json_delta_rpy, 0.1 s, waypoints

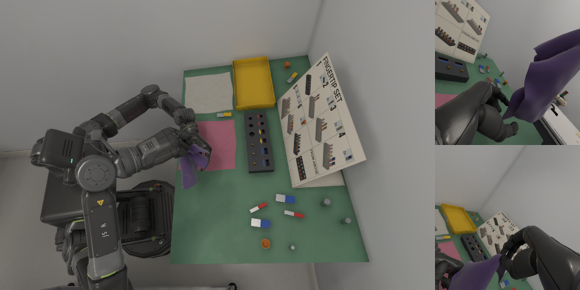R 526 -65 346, 38 17 -91, 83 37 41, 0, tips 16 42 122, 23 56 124, 6 55 124, -10 42 56, -22 42 51. L 515 -38 123, -42 -88 -20, -90 43 0, 22, tips 15 -21 124, 15 -73 126, 6 -44 75, -10 -40 66, -21 -39 59. Base. Camera 641 -347 846, -4 46 -89, 97 -20 -14

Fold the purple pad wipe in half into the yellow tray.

{"right": {"position": {"x": 0.1, "y": -0.6, "z": 0.0}, "rotation": {"roll": 0.0, "pitch": -0.1, "yaw": -0.5}, "thumb": {"thumb_x": 0.3, "thumb_y": 9.8, "thumb_z": -4.0}, "index": {"index_x": -0.8, "index_y": -4.1, "index_z": -0.8}, "middle": {"middle_x": -0.8, "middle_y": -4.7, "middle_z": -1.9}, "ring": {"ring_x": 0.3, "ring_y": -0.1, "ring_z": 0.0}, "little": {"little_x": 0.5, "little_y": -0.1, "little_z": 0.0}}, "left": {"position": {"x": -0.3, "y": 0.9, "z": 0.2}, "rotation": {"roll": 0.4, "pitch": 0.2, "yaw": 0.1}, "grip": 0.17, "thumb": {"thumb_x": 0.0, "thumb_y": -4.4, "thumb_z": 0.0}, "index": {"index_x": 0.0, "index_y": 4.8, "index_z": 0.0}, "middle": {"middle_x": 0.0, "middle_y": -0.1, "middle_z": 0.2}, "ring": {"ring_x": -0.1, "ring_y": 0.0, "ring_z": -0.2}, "little": {"little_x": 0.4, "little_y": -0.5, "little_z": 0.5}}, "base": {"forward": 0.4, "left": 0.0, "turn_left": 0.0}}
